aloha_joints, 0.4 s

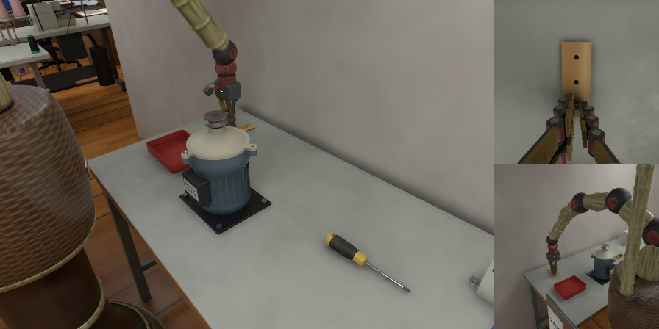R joints -22 61 28 53 0 37 7, 687 268 31, 0 0 -100, 26 -96 0, 7. Torso joints 377. Base. Camera 278 -806 623, 33 76 -55, 90 -43 -5
[-0.387, 1.069, 0.491, 0.930, -0.003, 0.648, 0.122, 0.05, 0.377, 0.000, 0.000, 0.000]

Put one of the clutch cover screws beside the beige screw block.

[-0.384, 1.082, 0.486, 0.920, 0.008, 0.656, 0.110, 0.14, 0.377, 0.000, 0.000, 0.000]
